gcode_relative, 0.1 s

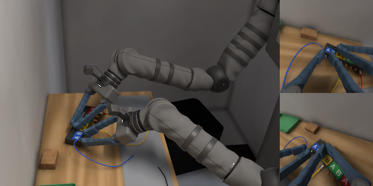R 695 -1 42, 58 48 -65, 64 -76 1, 0. L 652 57 39, 83 -19 -53, -7 -97 24, 15. Camera 551 819 721, -5 -83 -56, -100 2 6

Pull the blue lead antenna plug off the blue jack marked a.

T1 G91 G1 X0.1 Y-0.4 Z-0.1
T2 G91 G1 X0.0 Y0.0 Z0.0 A0.0 B0.0 C0.0 S14.0
